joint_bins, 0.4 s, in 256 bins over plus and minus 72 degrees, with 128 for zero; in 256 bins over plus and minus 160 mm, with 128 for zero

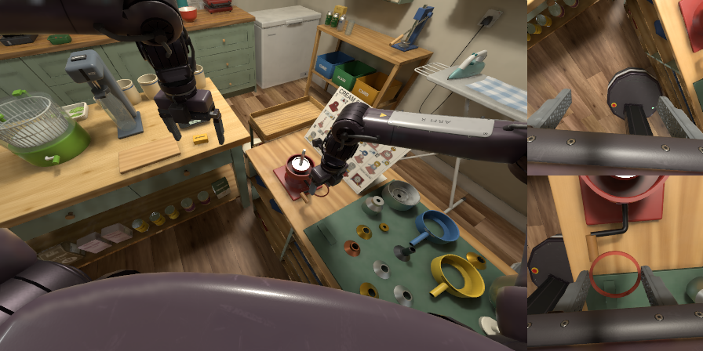R joints 100 34 -113 98 -71 5 118, 486 -153 155, 0 0 -100, 57 -82 0, 65. L joints 145 39 -131 107 -77 38 147, 461 222 373, 0 0 -100, 0 -100 0, 110. Torso joints 781. Base. Camera 129 9 692, 58 7 -81, 12 -99 0

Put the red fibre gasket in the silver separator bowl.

140 106 122 98 127 150 120 129 128 128 128 128 128 128 128 255 129 128 128 128
